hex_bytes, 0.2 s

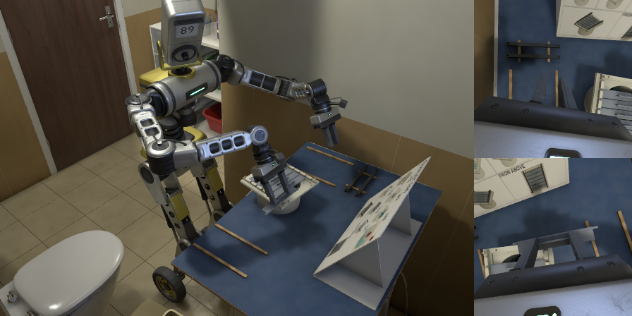R 126 814 936, 37 87 -34, -68 0 -73, 59. L 347 797 1210, 33 86 -38, -76 0 -65, 22. Base. Camera 1810, -1 58 81, 100 1 0

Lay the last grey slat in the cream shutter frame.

7A25C47D27D77FF8437FD800800800800800800CCF800800800
